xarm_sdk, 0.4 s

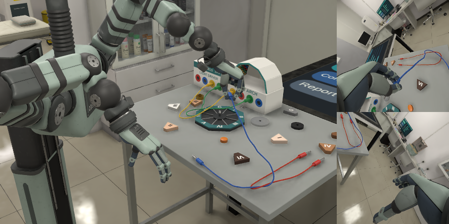R 377 -304 200, 0 0 -100, 95 -30 0, 81, tips 13 -10 103, 18 89 104, 3 90 105, -11 90 102. L 548 46 240, -2 3 -100, -98 -17 1, 7, tips 12 -28 105, 20 -47 106, 6 -50 105, -9 -36 47. Base. Camera 579 -1019 718, -19 87 -45, 98 19 -3
right.set_servo_cartesian([377.0, -304.5, 200.3, -179.8, 0.1, 72.7])
right.set_gripper_position(850)
right.move_thumb(12.5, -10.3, 103.3)
right.move_index(17.7, 89.0, 104.3)
right.move_middle(3.3, 89.6, 105.3)
right.move_ring(-10.5, 89.9, 102.2)
left.set_servo_cartesian([548.3, 45.8, 240.0, 179.2, 1.7, -80.0])
left.set_gripper_position(77)
left.move_thumb(12.1, -28.4, 104.9)
left.move_index(19.7, -46.7, 105.5)
left.move_middle(5.9, -49.8, 105.2)
left.move_ring(-8.5, -35.6, 47.1)
base.move(0.0, 0.0, 0.0)

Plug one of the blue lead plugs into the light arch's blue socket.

right.set_servo_cartesian([377.0, -303.2, 200.6, -179.9, 0.2, 72.7])
left.set_servo_cartesian([556.2, 139.3, 262.8, 178.6, 1.5, -93.3])
left.set_gripper_position(0)
left.move_thumb(13.4, -41.9, 100.3)
left.move_index(18.9, -40.6, 103.3)
left.move_middle(5.2, -43.9, 102.9)
left.move_ring(-8.6, -35.6, 47.0)
base.move(0.1, 0.1, 0.0)
